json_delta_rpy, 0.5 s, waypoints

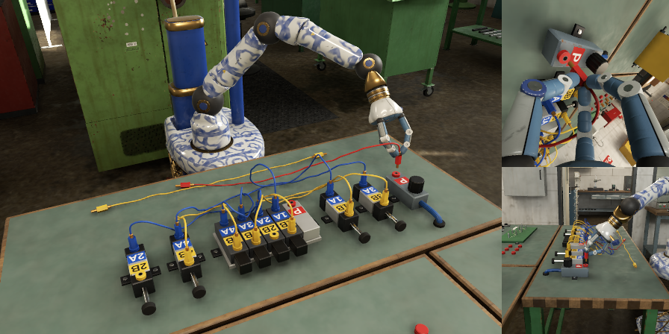R 615 368 119, 66 0 -75, 75 -6 66, 9, tips 0 -17 147, 10 5 145, -10 4 145. Base. Camera 1383 -368 701, -79 31 -53, 39 92 -3

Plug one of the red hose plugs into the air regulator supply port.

{"arm": {"position": {"x": 3.1, "y": 0.0, "z": -5.0}, "rotation": {"roll": -2.4, "pitch": -2.1, "yaw": 2.0}, "grip": 0.00, "index": {"index_x": -8.5, "index_y": -1.4, "index_z": -3.7}, "middle": {"middle_x": 8.8, "middle_y": -1.2, "middle_z": -3.9}}}
